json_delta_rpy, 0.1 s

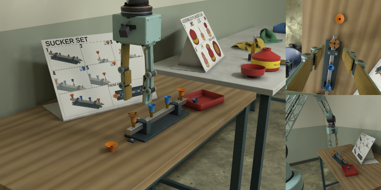R 518 -581 1001, -1 0 -100, -1 -100 0, 60. Base. Camera 1420 41 1370, -79 -52 -32, -56 83 1

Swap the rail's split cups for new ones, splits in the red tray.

{"arm": {"position": {"x": 1.9, "y": -0.1, "z": -1.2}}}
